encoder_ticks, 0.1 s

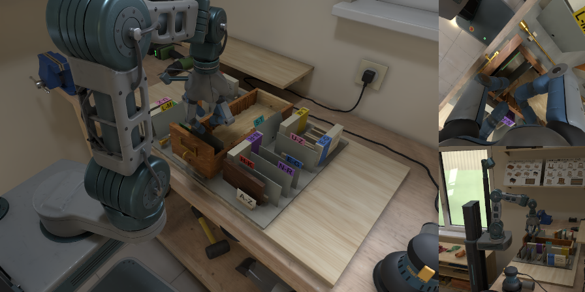R joints 73 -81 -3 116 0 67 17, 405 -114 133, 0 0 -100, 99 -16 0, 21, tips 0 -21 157, 21 0 124, 0 20 157, -21 0 124. Torso joints 576. Base. Camera -105 -494 604, 63 42 -65, 57 -82 2
2877,1121,2010,3367,2049,2813,2247,21,0,-21,157,21,0,124,0,20,157,-21,0,124,576,0,0,2048

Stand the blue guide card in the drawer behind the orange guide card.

2876,1122,2007,3363,2049,2820,2247,21,0,-20,157,21,0,125,0,20,157,-21,0,125,576,0,0,2048
